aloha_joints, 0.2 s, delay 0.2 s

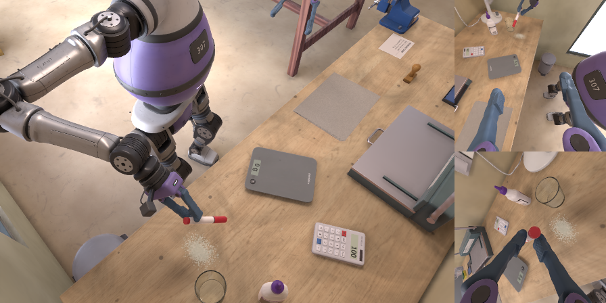R joints 78 102 -84 114 -108 41 -79, 464 -553 1055, 70 -6 -71, -71 -20 -68, 14. L joints 70 30 -41 100 -74 88 -9, 457 51 1212, -11 -76 -64, -96 -9 27, 100. Torso joints 293. Camera 672 -780 1778, -25 49 -83, 89 46 1
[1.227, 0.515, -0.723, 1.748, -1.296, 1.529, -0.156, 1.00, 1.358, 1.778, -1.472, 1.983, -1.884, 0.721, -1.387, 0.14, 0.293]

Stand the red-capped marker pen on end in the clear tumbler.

[1.227, 0.515, -0.723, 1.748, -1.295, 1.529, -0.157, 1.00, 1.357, 1.657, -1.375, 1.867, -2.028, 0.947, -1.540, 0.00, 0.293]
